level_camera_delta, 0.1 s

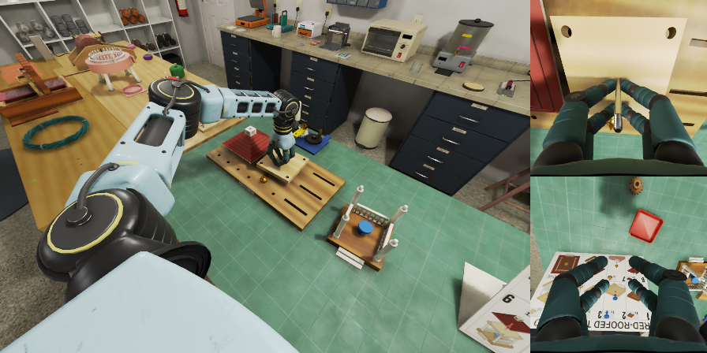R 491 270 -94, 0 100 0, -83 0 55, 26, tips 19 -22 131, 19 21 131, -19 22 131, -19 -21 131. L 56 514 548, 0 100 0, 79 0 -61, 1, tips 18 8 132, 19 -9 132, -19 -6 130, -19 5 130. Base. Camera 590, 0 74 67, 100 0 0

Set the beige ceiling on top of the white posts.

R500500500500500500499i500500500m500500500r500500500 L500495500500500500499t500491496i500513494m500508496r500491496 B500500500
